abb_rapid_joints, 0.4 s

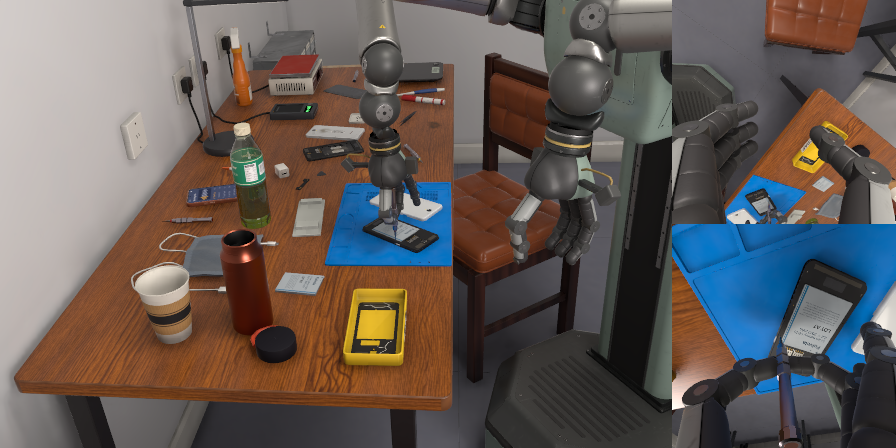R joints 108 32 -119 110 -64 12 -59, 475 -141 59, -6 6 -100, -70 -72 0, 5, tips 0 -13 129, 23 81 144, 0 10 131, -23 81 144. L joints 139 55 -126 125 -76 15 -26, 472 291 216, 18 0 -98, 98 -1 18, 52, tips 0 36 145, 23 -34 146, 0 -34 146, -23 -34 146. Torso joints 629. Base. Camera 1056 971 770, -33 -80 -49, -90 42 -8
T_ROB_R: MoveAbsJ [108.2,31.9,-119.3,110.4,-63.9,12.0,-59.0], vmax, fine, tool0;
T_ROB_R: g_MoveTo 5.0;
T_ROB_R: Set_thumb [0.0,-12.8,128.9];
T_ROB_R: Set_index [23.0,81.0,144.3];
T_ROB_R: Set_middle [0.0,9.9,130.7];
T_ROB_R: Set_ring [-23.0,81.0,144.3];
T_ROB_L: MoveAbsJ [139.2,55.3,-126.1,125.3,-75.6,15.1,-25.7], vmax, fine, tool0;
T_ROB_L: g_MoveTo 52.5;
T_ROB_L: Set_thumb [0.0,35.9,145.2];
T_ROB_L: Set_index [23.0,-34.2,146.4];
T_ROB_L: Set_middle [0.0,-34.3,146.5];
T_ROB_L: Set_ring [-23.0,-34.5,146.2];
Set_torso [628.5];
Set_base [0.0,0.0,0.0];

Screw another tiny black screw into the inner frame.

T_ROB_R: MoveAbsJ [103.7,35.5,-113.2,114.1,-66.7,4.6,-2.9], vmax, fine, tool0;
T_ROB_R: g_MoveTo 0.0;
T_ROB_R: Set_thumb [0.0,9.0,111.0];
T_ROB_R: Set_index [23.0,81.5,143.9];
T_ROB_R: Set_middle [0.0,-23.3,100.7];
T_ROB_R: Set_ring [-23.0,81.5,143.9];
T_ROB_L: MoveAbsJ [139.0,55.2,-126.2,125.3,-75.5,14.9,-25.7], vmax, fine, tool0;
T_ROB_L: g_MoveTo 52.3;
T_ROB_L: Set_thumb [0.0,36.0,145.1];
T_ROB_L: Set_index [23.0,-34.3,146.3];
T_ROB_L: Set_middle [0.0,-34.0,146.6];
T_ROB_L: Set_ring [-23.0,-34.3,146.7];
Set_torso [629.7];
Set_base [0.1,0.0,0.0];
